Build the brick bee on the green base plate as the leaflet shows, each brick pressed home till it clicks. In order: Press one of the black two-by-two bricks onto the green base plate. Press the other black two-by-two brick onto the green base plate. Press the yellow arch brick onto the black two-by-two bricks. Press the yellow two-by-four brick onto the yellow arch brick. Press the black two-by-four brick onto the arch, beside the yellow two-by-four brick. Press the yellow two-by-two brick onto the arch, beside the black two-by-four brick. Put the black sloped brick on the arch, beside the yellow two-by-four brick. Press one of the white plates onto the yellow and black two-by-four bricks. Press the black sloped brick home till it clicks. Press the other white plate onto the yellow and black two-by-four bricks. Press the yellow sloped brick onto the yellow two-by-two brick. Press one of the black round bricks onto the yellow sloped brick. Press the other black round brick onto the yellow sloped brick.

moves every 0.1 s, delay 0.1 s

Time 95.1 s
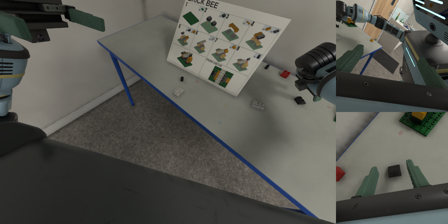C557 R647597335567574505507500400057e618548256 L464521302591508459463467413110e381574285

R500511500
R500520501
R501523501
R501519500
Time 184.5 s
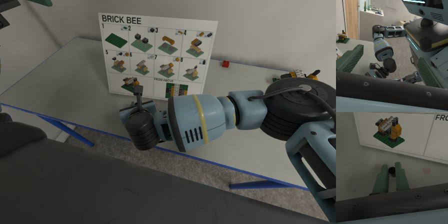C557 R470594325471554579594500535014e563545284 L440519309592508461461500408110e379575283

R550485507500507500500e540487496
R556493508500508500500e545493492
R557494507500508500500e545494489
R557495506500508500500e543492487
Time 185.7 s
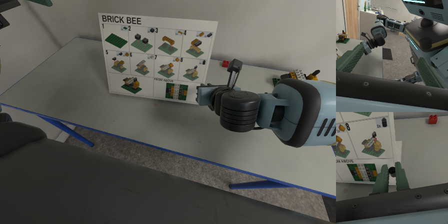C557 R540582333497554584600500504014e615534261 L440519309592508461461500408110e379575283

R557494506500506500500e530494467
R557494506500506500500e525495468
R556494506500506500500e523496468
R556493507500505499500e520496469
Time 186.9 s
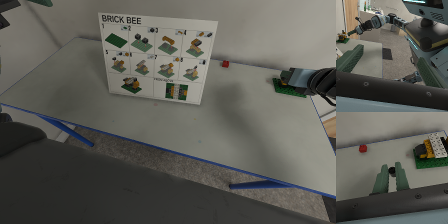C557 R612574341515554583598500482014e636529226 L440519309592508461461500408110e379574283

R556494506500504500500e502496491
R556493506500504499500e501494495 Le500498498
R555494506500503499500e499495498
R551500505500503500500e499499502
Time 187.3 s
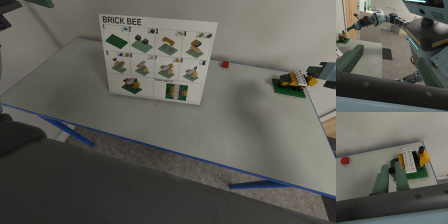C557 R636573344519554582597500478014e637529224 L440520309592508461461500408110e379575283

R545504504500503500500e498499506
R529512503
R513518501
R504514500
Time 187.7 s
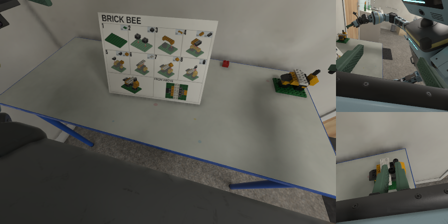C557 R652574345521554581597500475014e636528225 L440519309592508461461500408110e379574283

R501505500
hold
hold
R501501508500501500500
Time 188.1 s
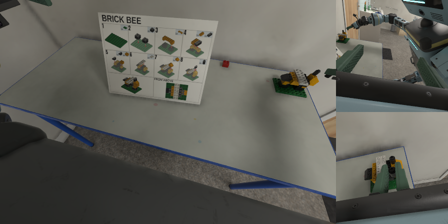C557 R653577345521554581597500475014e636529226 L440519309592508461461500408110e379574283

R503502515
R504503518
R505503516
R503503510
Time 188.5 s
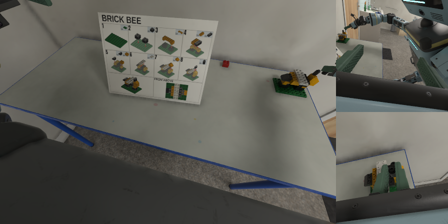C557 R654578352522554581597500474014e633530233 L440519309592508461461500408110e379574283

R501504505500500501500
R500507502
R500511501
R500511501
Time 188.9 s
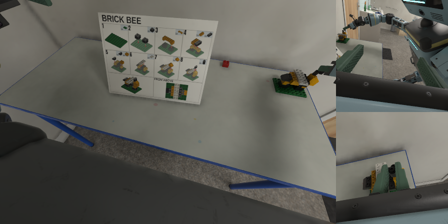C557 R655582353521555581597501474014e633531235 L440519309592508461461500408110e379574283

R501508501
R500504500
hold
hold
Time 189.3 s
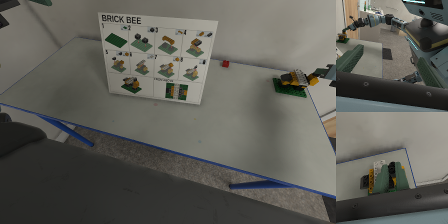C557 R655584354521554581597501474014e632532236 L440519309592508461461500408110e379574283

hold
R501500501499500499500
R502500501
R502502501
R501504500
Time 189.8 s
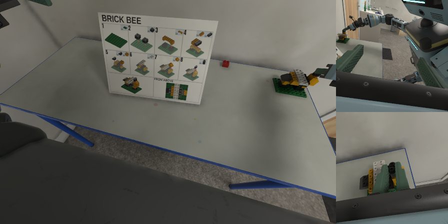C557 R655584354522555581597500474014e632532236 L440519309592508461461500408110e379574283

R499504500
R499503500e499497502
R500503500e499498502
R501503500
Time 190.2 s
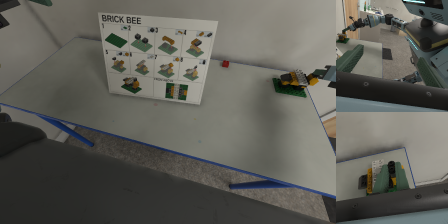C557 R655585354522555581597500474014e632532237 L440519309592508461461500408110e379574283

R501503499
R500503498
R500506499499501500500
R500508500498501500500
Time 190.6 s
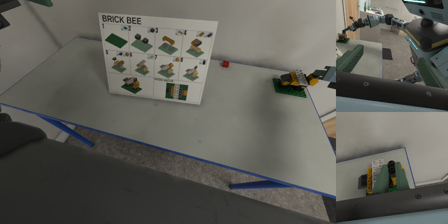C557 R655586354522555581596500473014e632533237 L440519309592508461461500408110e379574283

R500509500
R500511499
R500512499497500501500
R500511499497500501500
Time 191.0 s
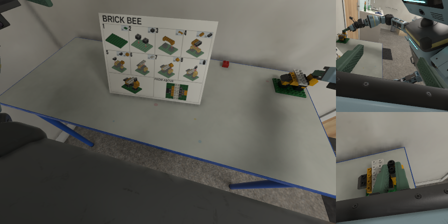C557 R655586354522555581596500473014e632533237 L440519309592508461461500408110e379574283

R500508500498500500500
R500504500499500500500
hold
R500503500
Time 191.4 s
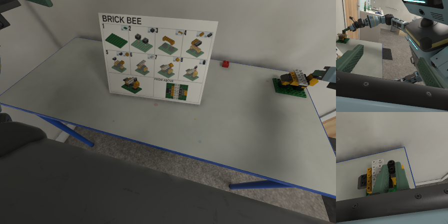C557 R655586354522555581596500473014e632533237 L440519309592508461461500408110e379574283

hold
hold
R500501500500500500500
hold
hold
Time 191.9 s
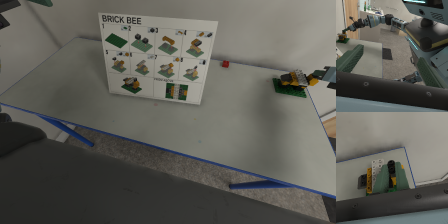C557 R655586354522555581596500473014e632533237 L440519309592508461461500408110e379574283

hold
R500501500500500500528
hold
hold
hold
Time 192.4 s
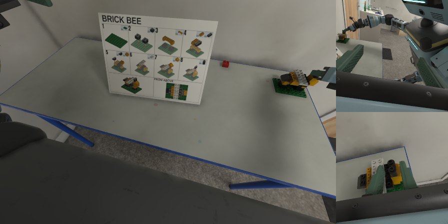C557 R655586354522555581596500473042e632533236 L440519309592508461461500408110e379574283

hold
hold
R500495500
R500485500499500500500
R498475497
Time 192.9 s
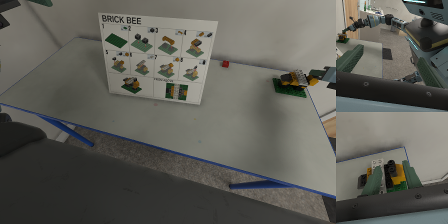C557 R655585354522555581596500473042e632532236 L440519309592508461461500408110e379574283

R492467490
R486465480
R480470471e511489464
R475475464e511493460
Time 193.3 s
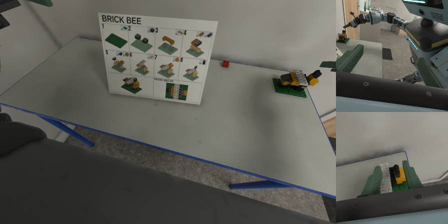C557 R651571348523555580596500473042e636527226 L440519309592508461461500408110e379574283

R473478462e509497461
R473480463e507501463
R475482466e505502467
R478483470
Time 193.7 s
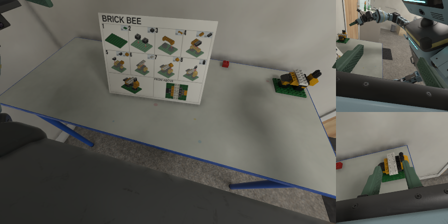C557 R640561332523555580596499473042e639526210 L440519309592508461461500408110e379574283

R483487476
R489492484
R495496493
hold
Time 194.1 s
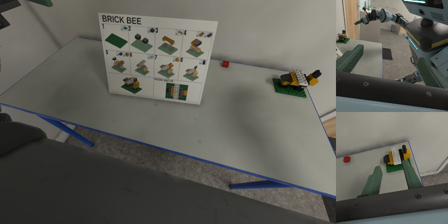C557 R634556323523555580596499473042e640528204 L440519309592508461461500408110e379574283

hold
hold
hold
hold
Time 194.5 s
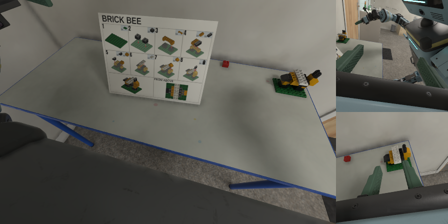C557 R633556323523555580596499473042e640527204 L440519309592508461461500408110e379574283

hold
hold
hold
hold
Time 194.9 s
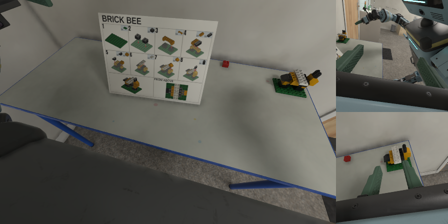C557 R633556323522555580596499473042e640527204 L440519309592508461461500408110e379574283

done
